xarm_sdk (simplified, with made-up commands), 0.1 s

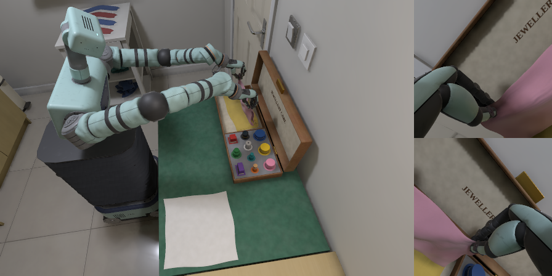R 769 -107 145, 21 0 -98, 98 0 21, 0, tips 12 31 105, 18 41 105, 4 41 106. L 771 94 141, 31 0 -95, -95 1 -31, 0, tips 12 -27 104, 17 -37 104, 4 -39 105. Base. Camera 536 -803 883, 2 60 -80, 99 -13 -7
right.set_servo_cartesian([769.3, -106.7, 144.6, 167.8, -0.2, 89.9])
right.set_gripper_position(0)
right.move_thumb(12.2, 30.7, 105.5)
right.move_index(18.0, 40.8, 105.1)
right.move_middle(4.0, 40.6, 106.4)
left.set_servo_cartesian([771.5, 93.8, 140.8, -161.7, 0.2, -90.3])
left.set_gripper_position(0)
left.move_thumb(11.9, -26.6, 104.2)
left.move_index(17.1, -37.3, 103.8)
left.move_middle(4.2, -39.2, 105.4)
base.move(0.0, 0.0, 0.0)

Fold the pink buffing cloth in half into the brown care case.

right.set_servo_cartesian([767.2, -105.9, 143.2, 168.0, -0.1, 89.9])
right.move_thumb(14.1, 46.6, 100.3)
right.move_index(16.7, 31.7, 101.4)
right.move_middle(4.1, 35.8, 103.8)
left.set_servo_cartesian([770.2, 94.4, 140.2, -161.6, 0.2, -90.3])
left.move_thumb(14.2, -40.8, 100.0)
left.move_index(16.5, -30.3, 100.2)
left.move_middle(4.2, -35.1, 103.3)
